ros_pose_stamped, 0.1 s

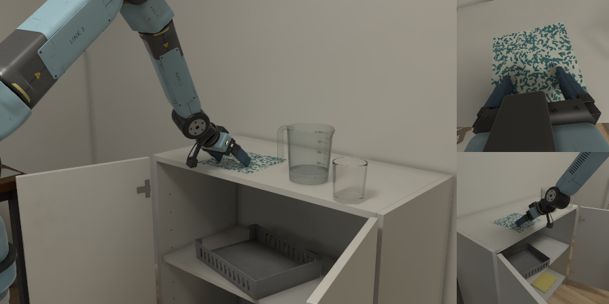R 326 -830 819, 5 -77 -64, -100 -6 0, 94. Camera -685 247 1205, 67 -70 -24, -72 -69 -1
pose: {position: {x: 0.3258, y: -0.8299, z: 0.8194}, orientation: {x: 0.659, y: -0.619, z: 0.311, w: 0.292}}
gripper: {position: 0.0940}

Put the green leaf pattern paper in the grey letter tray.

pose: {position: {x: 0.3252, y: -0.8296, z: 0.8163}, orientation: {x: 0.659, y: -0.619, z: 0.310, w: 0.292}}
gripper: {position: 0.0840}
